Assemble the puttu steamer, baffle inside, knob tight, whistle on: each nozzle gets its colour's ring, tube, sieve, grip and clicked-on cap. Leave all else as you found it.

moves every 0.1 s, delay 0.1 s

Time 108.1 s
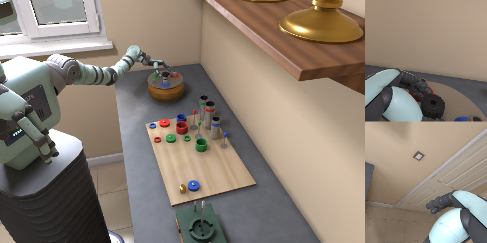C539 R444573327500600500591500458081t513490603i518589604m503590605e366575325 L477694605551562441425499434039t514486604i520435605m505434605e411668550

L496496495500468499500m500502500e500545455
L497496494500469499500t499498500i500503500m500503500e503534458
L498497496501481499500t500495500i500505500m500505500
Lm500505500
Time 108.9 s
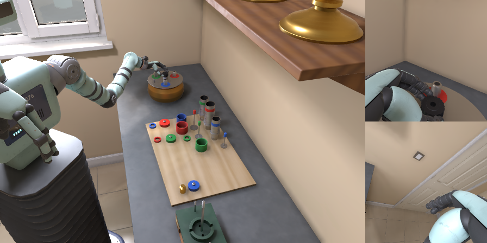C539 R443573327500600500591500458081t513490603i518589604m503590605e366575326 L477694605572562470461500408031t513481605i520437605m506438605e411687530

Lt504463483i498521494m499520492
Lt505461480i497522493m499521491
Lt505461480i497522493m499522491
L498498500500501500500
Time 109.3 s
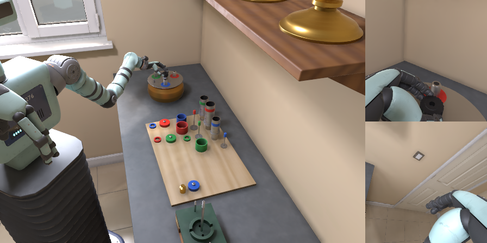C539 R444573327500600500591500458081t513490603i518589604m503590605e366575325 L477694604572562470461500408026t513479604i520440605m505440605e411687530

L499499501499509500500
L499500503499518500500i498522492
L500500503500521500500
L500500502500522500500
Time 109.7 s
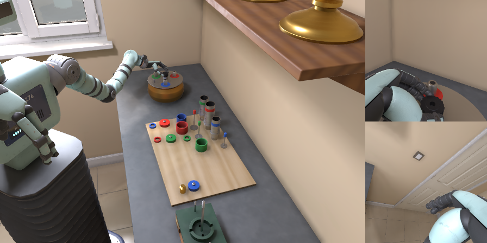C539 R443573327500600500591500458081t513490603i518589604m503590605e366575326 L477694605566562457445500416026t516479605i519441605m504441604e410683536

L500500502500522500500t501460479i498520493m500518493
L500500501499521501500
L499499500499514501500t498459478i498518494m501515496
L498499499
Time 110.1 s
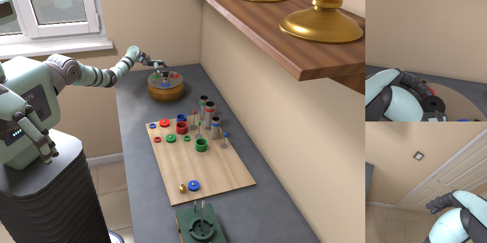C539 R444573327500600500591500458081t513490603i518589604m503590605e366575325 L478694605551562440423501436025t519481605i519442604m503444602e411670549

Lt496459478
hold
Lt499468487i499514496m500511497
Lt498488497i500505499m500504499
Lt500501500i500499500m500500501
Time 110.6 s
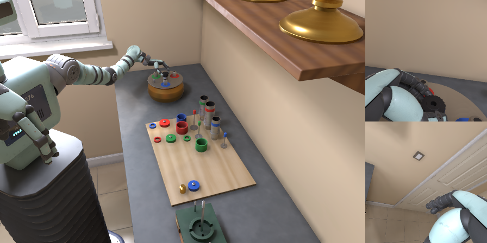C539 R444573327500600500591500458081t513490603i518589604m503590605e366575325 L478694605550562440423501437025t519481605i519442604m504444602e411668550

Li500499500m500499501
Lt499501500i500498500m500498501
Lt499501499i500498500m500498500
Lt499506499i500495500m500494500
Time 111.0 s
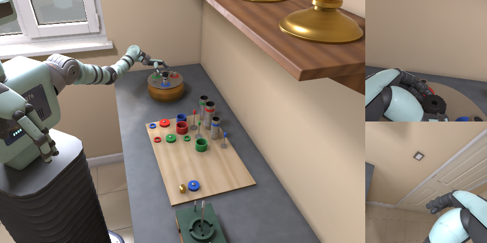C539 R443573327500600500591500458081t513490603i518589604m503590605e366575325 L477694606549562439422500437031t519483605i519439605m504441603e411667551

Lt496509500i500489501m501488502
Lt495506500m501486502
Lt495502500i501496500m501494502
L498497500i501502500m500501501
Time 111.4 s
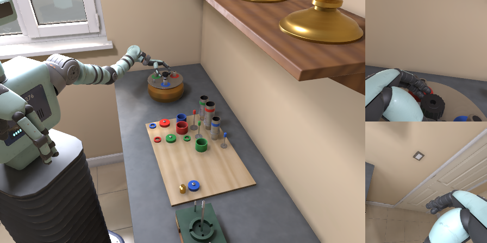C539 R444573327500600500591500458081t513490603i518589604m503590605e366575325 L477695605549562439422500438049t515490605i519429605m505429605e411667551

L498491499t498499500i500504500m500505500
L499485497m500503500
L501481486502503499500i500501500
L503480472505506499500e505522482
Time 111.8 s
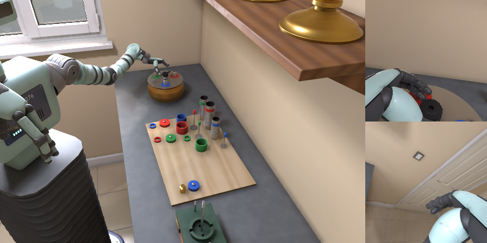C539 R443573327500600500591500458081t513490603i518589604m503590605e366575325 L477691604548562439421500438045t513490605i520432605m505432605e411667550

L505484459506508500500
L507489450507511500500
L508493447508512499500
L507496447508512499500t500498500i500503500m500503500e500523473
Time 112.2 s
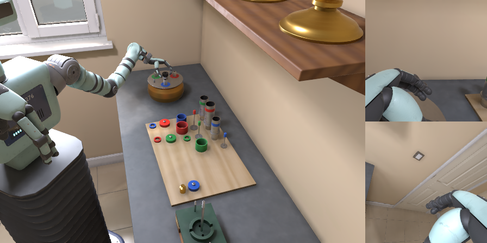C539 R444573327500600500591500458081t513490603i518589604m503590605e366575326 L480685586540569440414506449044t513489605i520432605m505432605e412679541

L507498446507512499500t500495500i500505500m500505500e501520474
L507498446507512499500e499517475
L507499445507513499500t500496500i500502500m500502500e499516476
L507500446507512500500t501485497i499507499m500507498e500514476
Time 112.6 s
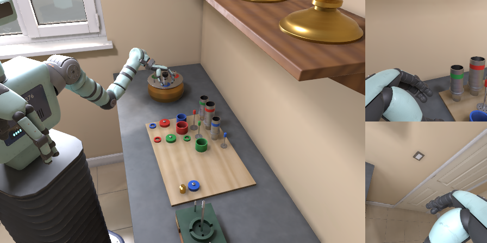C539 R444573327500600500591500458081t513490603i518589604m503590605e366575326 L483685562531576443407512466036t513485605i520437605m505437605e412688529

L507501446508512500500t500498500i500502500m500502500e500513476
L507501446508512499500t500502500i500499500m500499500e500511475
L507502446507512499500m500497501e501509475
L507503446507512500500e502508474
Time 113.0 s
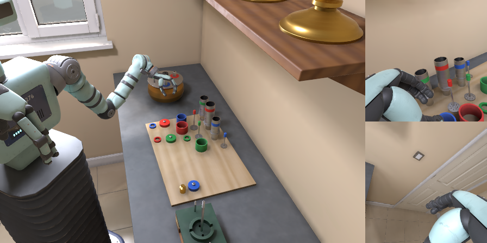C539 R444573327500600500591500458081t513490603i518589604m503590605e366575326 L487687539522583449403516484031t513482604i520438605m505438605e411694518

L507503446508512500500e504507474
L507504446508512499500e504506473
L507504446507512499500
L507504447507512500500e497503487
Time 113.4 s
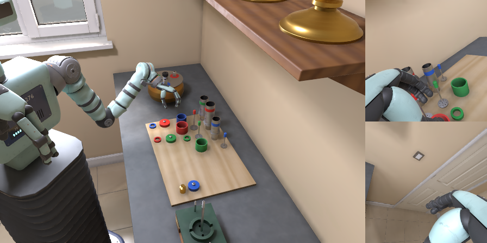C539 R443573327500600500591500458081t513490603i518589604m503590605e366575326 L490689515514589456402517504034t513484604i520437605m505437605e413697506

L507504447508512500500e494502499
L506505448508511499500e496501503
L506506448507511499500e501501498
L507506447507512499500e506498497
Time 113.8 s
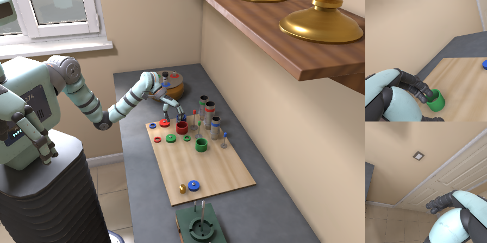C539 R443573327500600500591500458081t513490603i518589604m503590605e366575326 L493692492507594466404516523034t513484604i520437605m505437605e411698503

L508506447507512500500e510497496
L507507447508511500500
L507508448508511499500
L507508447507511499500e517494490
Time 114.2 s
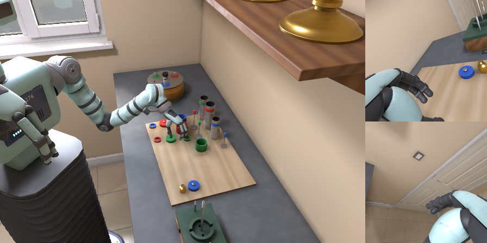C539 R444573327500600500591500458081t513490603i518589604m503590605e366575326 L496696468503597477410512541034t513484604i520437605m505437605e415698499

L506508447507511499500e519493491
L506509449508511500500e519492482
L507511450508511500500e518491476
L507511450507511499500e520489481
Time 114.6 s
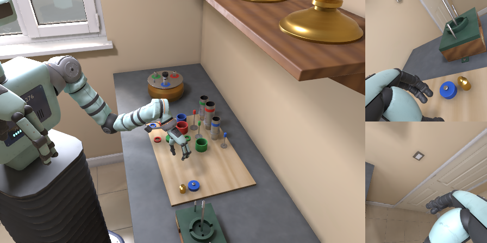C539 R443573327500600500591500458081t513490603i518589604m503590605e366575325 L500700445500599490418506557034t513484604i520437605m505437605e423695492

L505512455506509499500e521488489
L504513463505508499500e517489489
L503511476503505500500
L501509487501503500500
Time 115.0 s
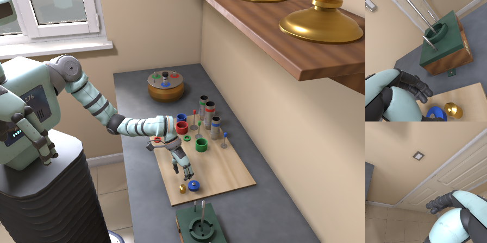C539 R443573326500600500591500458081t513490603i518589604m503590605e365575325 L502706427500600499427501568034t513484604i520437605m505437605e431690485

L500505495
L500501500500500500500
hold
hold
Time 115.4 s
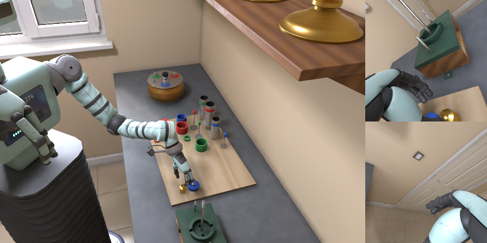C539 R443573327500600500591500458081t513490603i518589604m503590605e365575325 L502709424500600500428500569034t513484604i520437605m505437605e432689483

hold
hold
hold
L499499502
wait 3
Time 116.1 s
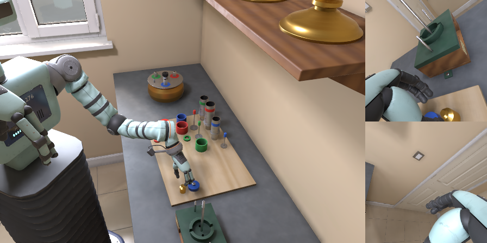C539 R443573327500600500591500458081t513490603i518589604m503590605e365575325 L502709425500600500427500569034t513484604i520437605m505437605e432689484

L500504502
L501511502
L500519502
L500524501t500497500i500503500m500503500
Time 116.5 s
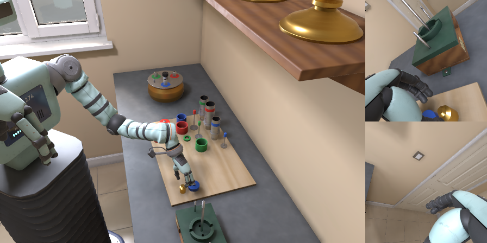C539 R443573326500600500591500458081t513490603i518589604m503590605e365575325 L503713425500600500427500569034t513484604i520437605m505437605e432689484

L499521501t500495500i500505500m500505500
L499515501m500505500
L499507501t500496500i500505500m500505500
Lt500497500i500505500m500505500
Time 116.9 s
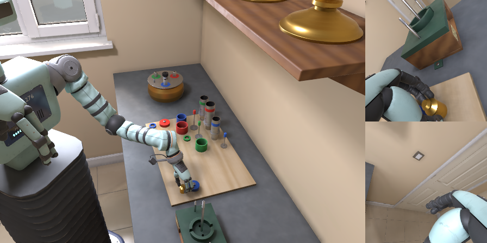C539 R443573327500600500591500458081t513490603i518589604m503590605e365575325 L503721425500600500427500569025t513479604i520442605m505442605e430691485

Lt500497500i500505500m500505500
Lt499497500i500505500m500505500
L499497501t499499500i500499500m500505500
L499492501t500499500i500501500m500501500
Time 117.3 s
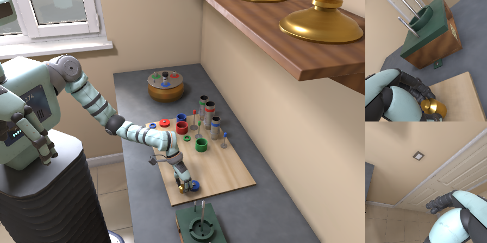C539 R443573326500600500591500458081t513490603i518589604m503590605e365575325 L503722425500600500427500569018t513478605i520446606m505447606e430691485

L499487503t501494499i500503499m500502499
L496482513500498500500t501491498i499505499m500503498
L493479526500496500500
L491480538500494500500t501491497i499505498
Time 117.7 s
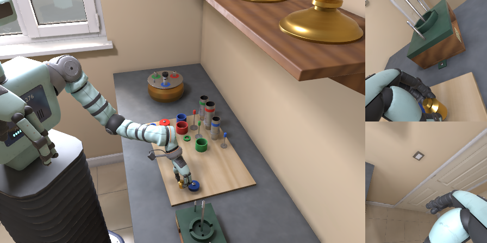C539 R444573326500600500591500458081t513490603i518589604m503590605e365575325 L502716429500600500426500567017t513477604i520446606m505448605e429691487

L489482546500493500500
L488484549500492500500t501491497i499506498m500505498
L488486550500492500500t501491498
L487487550500492500500
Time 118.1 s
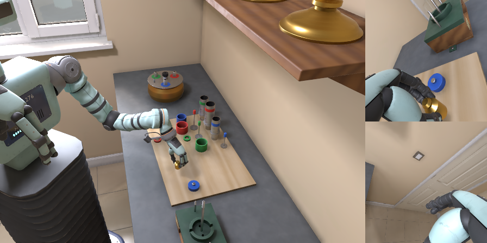C539 R443573327500600500591500458081t513490603i518589604m503590605e365575325 L497709449501600500419501559016t513476604i520446605m506449605e423694497

L487488550501492501500e484503524
L488488550501492501500e484502523
L488488550500493500500
L488489550500493500500
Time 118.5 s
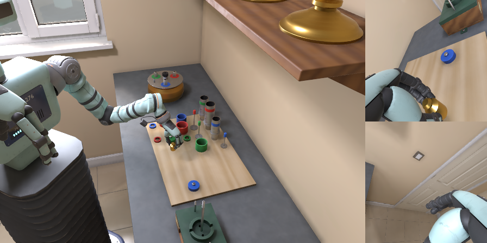C539 R443573327500600500591500458081t513490603i518589604m503590605e366575325 L492704470500600500413501549016t513477604i520447605m506449605e416696508

L487489551501492501500
L487490551501492501500
L488490550500492500500e482496522
L488490549500492500500e482495519
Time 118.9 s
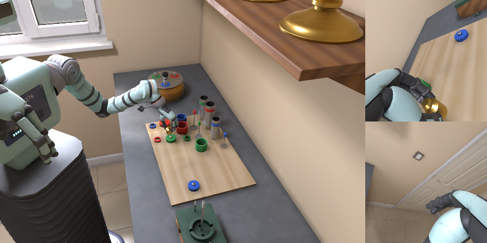C539 R443573327500600500591500458081t513490603i518589604m503590605e366575325 L487700493500600500408500539016t513477604i520447605m506449605e408694521

L487490549501492500500e482493520
L487490549501492500500e483492520
L487490550500492500500e484492519
L487491550500492500500e484492518
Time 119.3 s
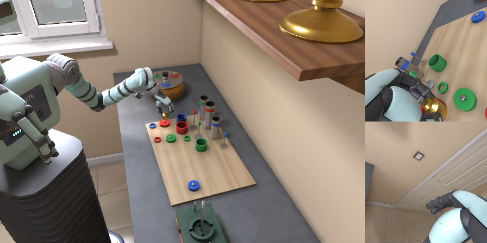C539 R443573327500600500591500458081t513490603i518589604m503590605e366575325 L482696514500600499404500527016t513477604i520447605m506449605e400691530

L488491549501492500500e485491516
L488491549501492500500e487491514
L487491549501492500500e488491513
L487492549501492500500e490491513
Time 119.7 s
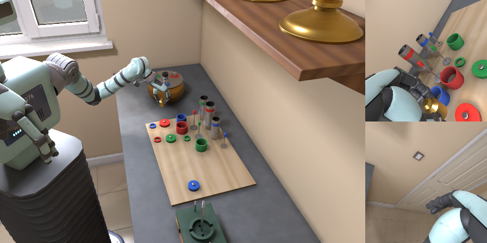C539 R443573327500600500591500458081t513490603i518589604m503590605e366575326 L477693537501600500401501515016t513477604i520447605m506449605e393687537

L487492549500492500500e491490512
L487492549500492500500e493490511
L487492549501492500500e495490511
L487493549501492500500e497490511
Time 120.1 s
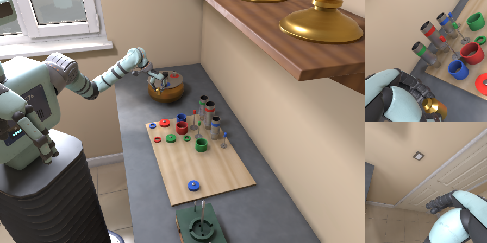C539 R444573327500600500591500458081t513490603i518589604m503590605e366575326 L472690559501600499400501503016t513476604i520447605m506449605e389683542

L487493548501492500500e499490510
L488494547501492500500e501490510
L488495545501492501500e503489510
L489496540501493501500e504490508
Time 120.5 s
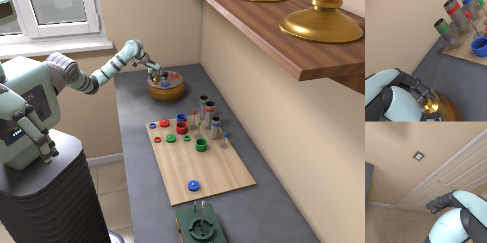C539 R443573327500600500591500458081t513490603i518589604m503590605e366575326 L466688580500600499400500491016t513477604i520447605m506449605e388678547

L491497534501494500500
L493500524501496500500
L495502514501498500500
L497500506501499500500
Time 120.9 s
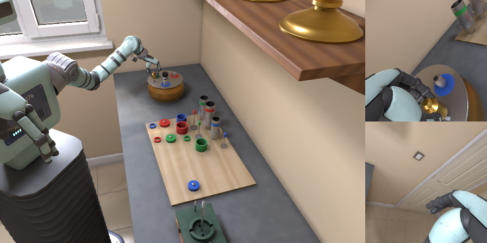C539 R443573327500600500591500458081t513490603i518589604m503590605e366575325 L463688594500600499401500484016t513477604i520447605m506449605e389674550

hold
hold
hold
hold
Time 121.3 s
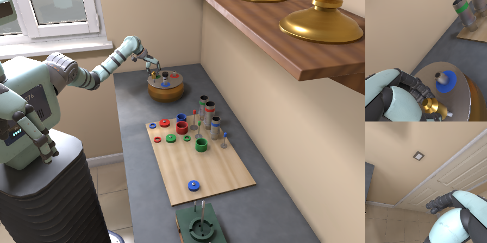C539 R444573327500600500591500458081t513490603i518589604m503590605e366575325 L463689595500600500401500484016t513477604i520447605m506449605e390674550

hold
L499497498
hold
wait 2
L499500501495500497500
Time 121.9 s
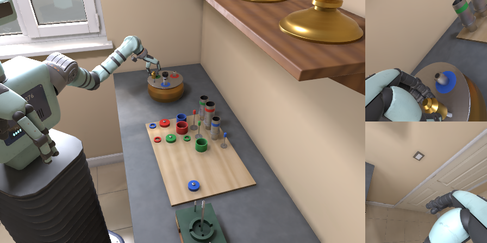C539 R443573327500600500591500458081t513490603i518589604m503590605e366575325 L463688595500600500401500484016t513477604i520447605m506449605e389674550

L499502502491500495500
L499502502494500496500
L499503500t501490498m499504499
L499504499
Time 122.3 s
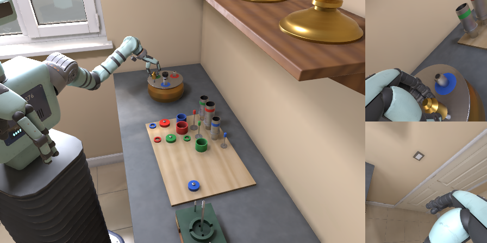C539 R443573327500600500591500458081t513490603i518589604m503590605e366575325 L463690595505600492401503483016t513477604i520447605m506449605e390674550

L499505499i500505499
L499506499
L499507499
L499506499
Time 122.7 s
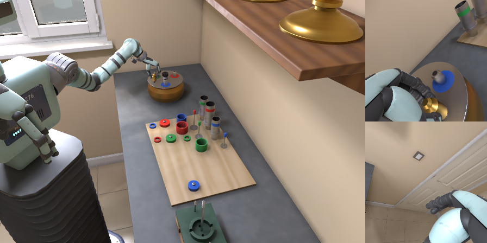C539 R443573327500600500591500458081t513490603i518589604m503590605e366575325 L463693595505600492401504483016t513476604i520446605m505449605e390676549

L499504499
L499501499
hold
hold
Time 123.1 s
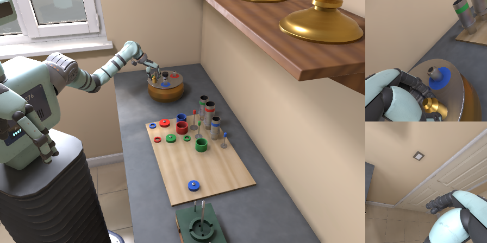C539 R443573327500600500591500458081t513490603i518589604m503590605e366575325 L463696595505600492401503483016t513476604i521446605m505449605e390677548

L499498500t501492498i499504499m500502499
Lt500497500i500501500m500501500
Lt500501500i500499500m500499500
L499498499t500501500i500499500m500499500
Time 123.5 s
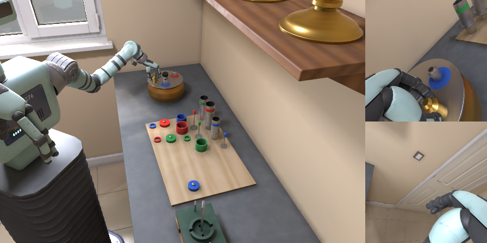C539 R443573327500600500591500458081t513490603i518589604m503590605e366575325 L463696595505600492401504483017t513477605i521446606m505449606e390677548

Lt500502500i500498500m500498500
Lt500502500i500497500m500497500
Lt500506500i500494500m500493500
Lt500506500i500493500m500491500
Lt500504500
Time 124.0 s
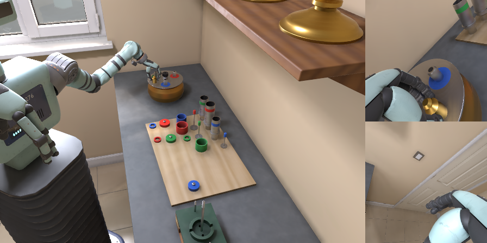C539 R443573327500600500591500458081t513490603i518589604m503590605e366575325 L463696595505600492401504483024t513480605i521442606m505445606e390677548

hold
Li499500500
Lm501499500
L499497499
L499492499
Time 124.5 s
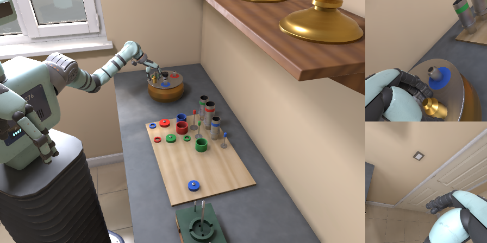C539 R443573327500600500591500458081t513490603i518589604m503590605e366575325 L463696595505600492401504483034t513484605i520438606m505438606e390677548

L499486499e502497503
L499481495500501500500
L500480487500503500500
L501487473500508500500
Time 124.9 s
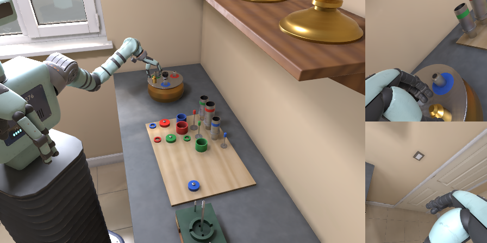C539 R444573327500600500591500458081t513490603i518589604m503590605e366575326 L463690593505600492401504485034t513484605i520438606m506437606e390676549

L503496460501512500500t500502500i500498500m500498500
L503502454501514500500t500506500i500494500m500494500e493512489
L504506451501515500500e495514487
L504508450501515500500e496513487
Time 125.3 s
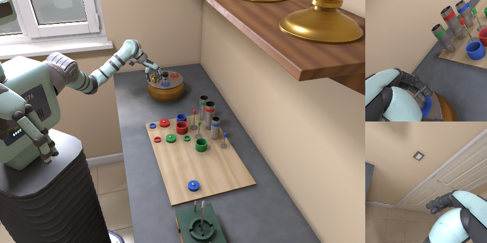C539 R443573327500600500591500458081t513490603i518589604m503590605e366575326 L465689576503600493400503503040t513487605i520434606m506434606e387678547

L504510450501515500500e496513487
L504511451500515500500e498512487
L504512451500515500500e500512486
L504513451501515500500e501512485
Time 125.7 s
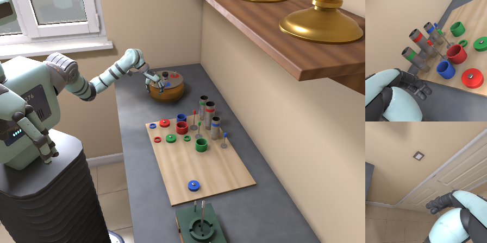C539 R443573327500600500591500458081t513490603i518589604m503590605e366575326 L467695555502600495403503525045t513490605i520432606m506431606e385684541

L504513451501515500500e503512484
L504514452501515500500e504512484
L504514452500514500500e505512483
L504515452500514500500e506512482
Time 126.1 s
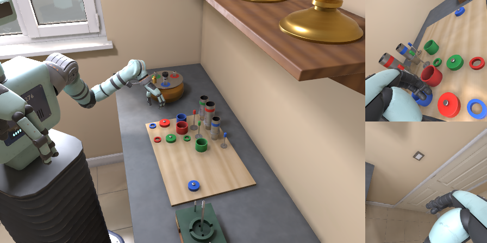C539 R443573327500600500591500458081t513490603i518589604m503590605e366575326 L469701533500600497411502546045t513490605i520432606m506431606e386690534

L504515453501514500500e507511481
L504515456501514500500e507510481
L503515458501513500500e507510480
L502515463501511500500
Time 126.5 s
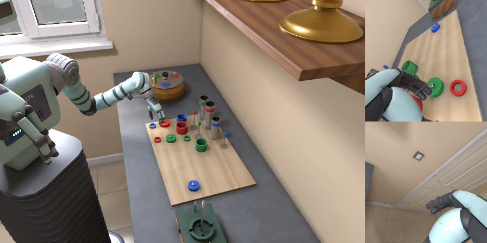C539 R444573327500600500591500458081t513490603i518589604m503590605e366575326 L471709513500600499423500563045t513490605i520432606m506431606e389695526

L502514470500509499500
L501511479500507499500
L500508488500504500500
L499504495
